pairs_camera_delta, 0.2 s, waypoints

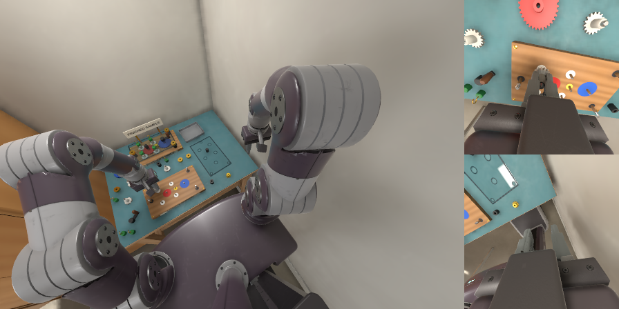R 85 -25 626, 1 52 85, 97 -22 13, 36. L -364 156 725, 0 52 85, 85 -45 28, 13. Base. Camera 766, 0 -52 -85

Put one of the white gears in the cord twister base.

R: position x=+0 y=+0 z=+0 rotation rx=-0.2 ry=+0.0 rz=+0.0 | L: position x=+0 y=+5 z=+7 rotation rx=-0.4 ry=+0.0 rz=-0.4 grip=-13 | base forward=+0 left=+0 turn_left=+0.0
